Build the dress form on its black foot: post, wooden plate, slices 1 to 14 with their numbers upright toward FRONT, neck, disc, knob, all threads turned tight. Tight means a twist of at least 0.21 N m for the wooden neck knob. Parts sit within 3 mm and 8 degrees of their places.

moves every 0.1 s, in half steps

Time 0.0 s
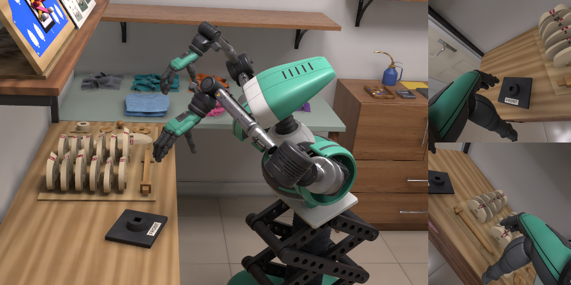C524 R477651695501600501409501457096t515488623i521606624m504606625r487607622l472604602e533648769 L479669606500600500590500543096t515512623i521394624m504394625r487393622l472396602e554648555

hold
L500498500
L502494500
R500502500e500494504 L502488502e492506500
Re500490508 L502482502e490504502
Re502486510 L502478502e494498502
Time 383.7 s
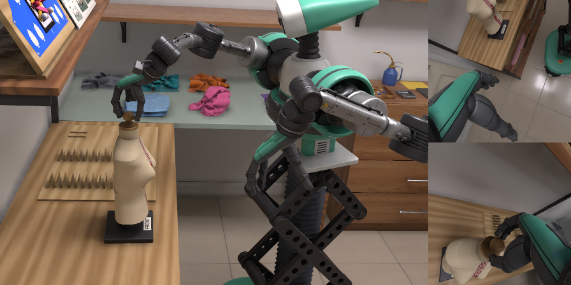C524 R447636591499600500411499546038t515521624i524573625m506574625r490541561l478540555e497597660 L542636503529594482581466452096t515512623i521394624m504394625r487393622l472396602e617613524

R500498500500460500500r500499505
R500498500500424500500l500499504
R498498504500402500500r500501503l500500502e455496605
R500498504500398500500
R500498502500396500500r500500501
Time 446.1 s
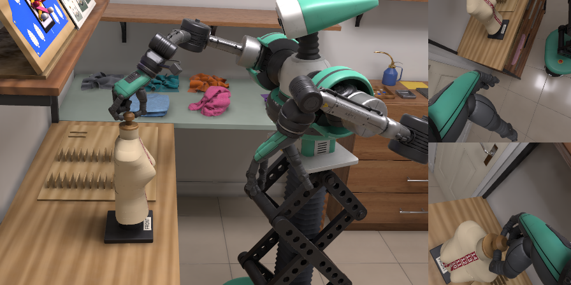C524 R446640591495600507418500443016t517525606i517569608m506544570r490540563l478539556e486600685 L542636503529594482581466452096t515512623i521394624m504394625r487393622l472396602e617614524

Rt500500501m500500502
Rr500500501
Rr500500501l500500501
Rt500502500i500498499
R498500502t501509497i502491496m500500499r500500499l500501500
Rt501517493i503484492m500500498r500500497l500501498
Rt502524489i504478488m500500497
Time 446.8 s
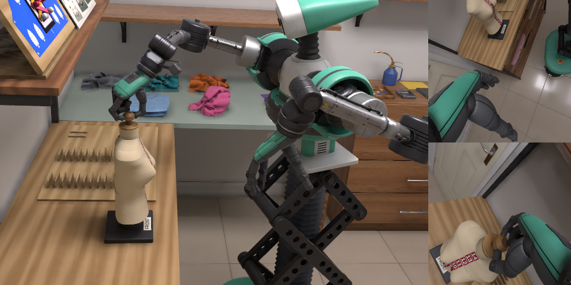C524 R446640592495600507418500443014t517526606i518567607m506543570r490541562l479540557e486600685 L542636503529594482581466452096t515512623i521394624m504394625r487393622l472396602e617614524

Ri504479488m500500497r500500497l501500498
Rt502524489i503478488m500500497r500500497l501501498
Rm500500497l501501498
R500500502500500500500m500500497r499501497l500500498
Rt502524488m500500497l500500498
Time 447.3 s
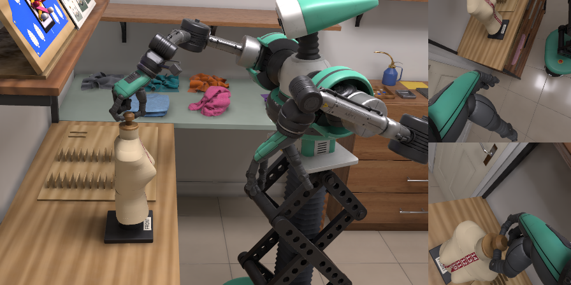C524 R446640592495600507418500443014t518527607i520568607m506543565r490541558l479541553e486600686 L542636503529594482581466452096t515512623i521394624m504394625r487393622l472396602e617614524

hold
hold
R500500500500516500500i502477487m500501499r500501499l500501498
R500500500500528500500
R502500498500524500500
hold
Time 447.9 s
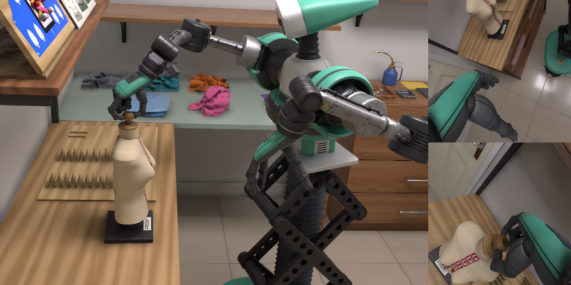C524 R446640592495600507411499454014t516527607i517568608m506544563r490542556l478542551e486599683 L542636503529594482581466452096t515512623i521394624m504394625r487393622l472396602e617614524

R500500502
hold
hold
hold
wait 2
R500502502
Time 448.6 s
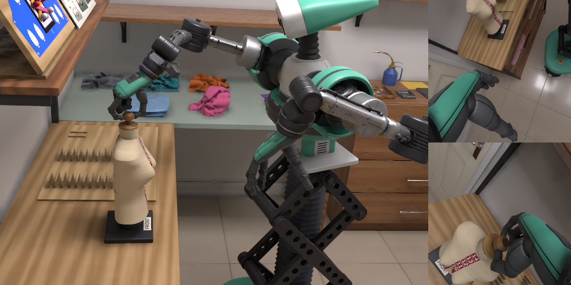C524 R446640592495600507411499455014t516527607i517568608m506544563r490542556l478542551e486599683 L542636503529594482581466452096t515512623i521394624m504394625r487393622l472396602e617614524

hold
Rt506524488m500501500r500501499
hold
hold
R500502500500512498500
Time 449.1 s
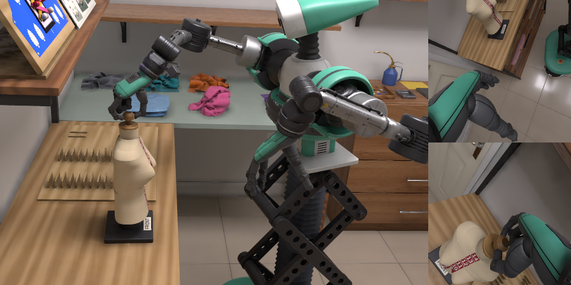C524 R446640592495600507411499455014t516527607i517568607m506545563r490543556l478542551e486599683 L542636503529594482581466452096t515512623i521394624m504394625r487393622l472396602e617614524

R500502502500520498500
R500502502502518498500
hold
hold
hold
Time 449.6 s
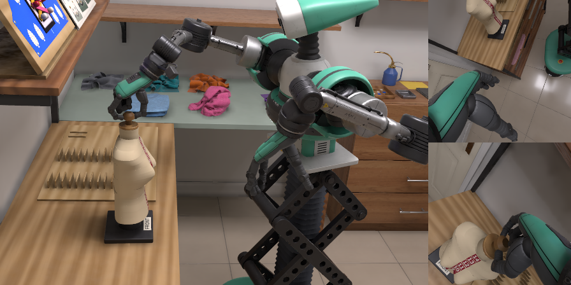C524 R446640592496600508407500462015t514527607i517568607m506545563r490543556l478542551e487599681 L542636503529594482581466452096t515512623i521394624m504394625r487393622l472396602e617614524

R500502502500510500500
R500502502500518500500
hold
hold
R500502502502504498500
hold
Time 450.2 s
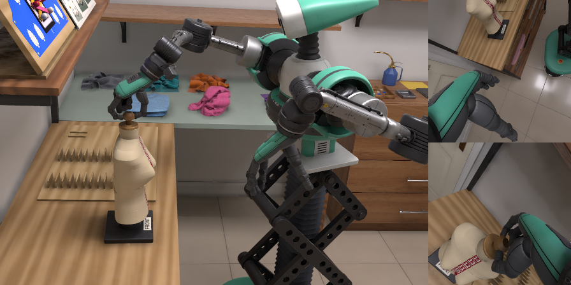C524 R446640592497600508405499468015t514527607i517568607m506545563r490543556l478542551e487599680 L542636503529594482581466452096t515512623i521394624m504394625r487393622l472396602e617614524

Rt509524488i504478488
R500502502502510498500
R500502502502518498500e508492486
R500502500500520498500
hold
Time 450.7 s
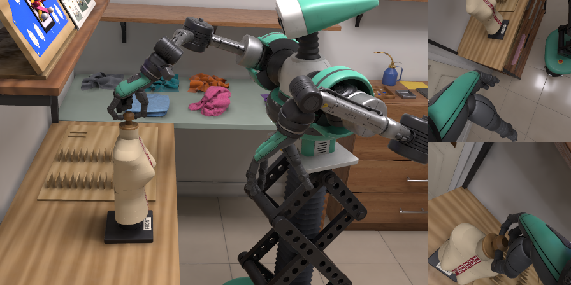C524 R446640592498600508403499476014t514527607i521568607m506545563r490543556l478542551e488598678 L542636503529594482581466452096t515512623i521394624m504394625r487393622l472396602e617614524

hold
hold
R500502502502514498500
R500502502502522498500t509524487
hold
R500502502502510500500
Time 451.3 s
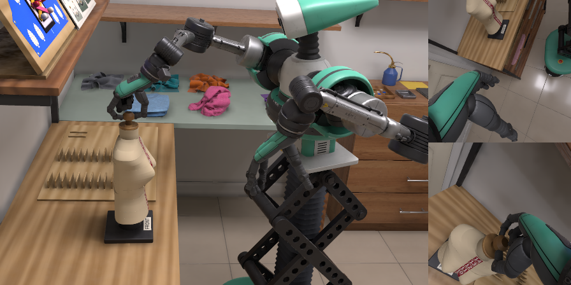C524 R446640592498600508401500485014t514527607i521568607m506545563r490543556l478542551e489598676 L542636503529594482581466452096t515512623i521394624m504394625r487393622l472396602e617614524

hold
Rt509523489i501478488
R500500500
hold
hold
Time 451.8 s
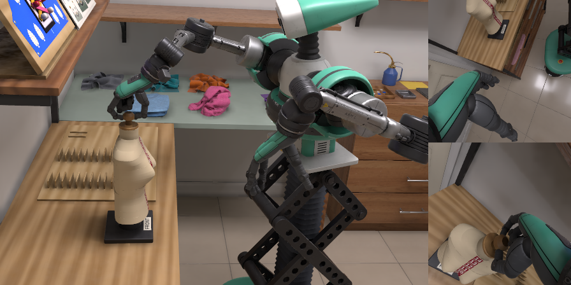C524 R446640592499600509401500485013t515528606i518567607m506545563r490543556l478542551e489598675 L542636503529594482581466452096t515512623i521394624m504394625r487393622l472396602e617614524

Rt510524488i503479489
R500500502500508500500
R500500502500516500500
R500500500500516500500
hold
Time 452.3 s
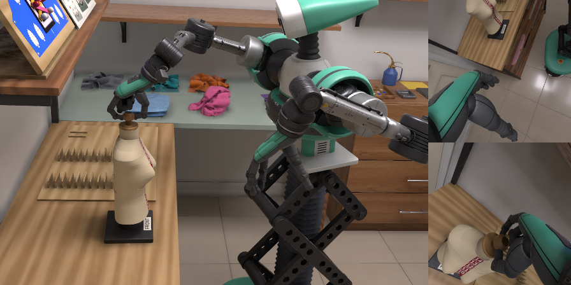C524 R446640592499600508400500492013t515528606i520567607m506545563r490543556l478542551e490598674 L542636503529594482581466452096t515512623i521394624m504394625r487393622l472396602e617614524

R500500500500506500500t511524488
hold
hold
R500500500500498500500
R500500500502492500500
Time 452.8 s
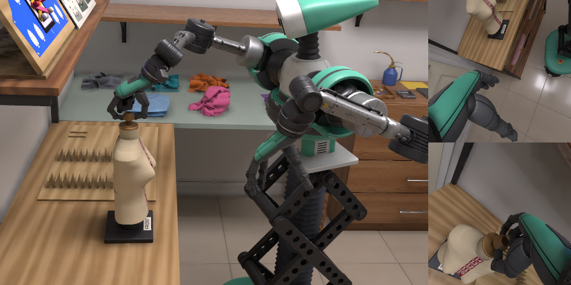C524 R447640592499600508400500490013t516528606i520567607m506545563r490543556l478542551e490598674 L542636503529594482581466452096t515512623i521394624m504394625r487393622l472396602e617614524

hold
hold
hold
R498500500500490500500
R498500500500476500500
R498500502500468500500
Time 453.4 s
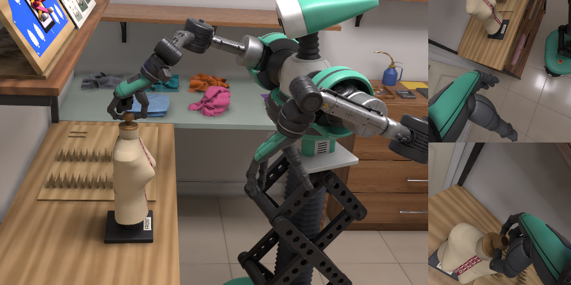C524 R446640592498600509402500479014t518528606i519567607m506545563r490543556l478542551e488598677 L542636503529594482581466452096t515512623i521394624m504394625r487393622l472396602e617614524

R500500502500468500500t508523489i503478488e492498526
R500500500500480500500
Ri504479490
hold
hold
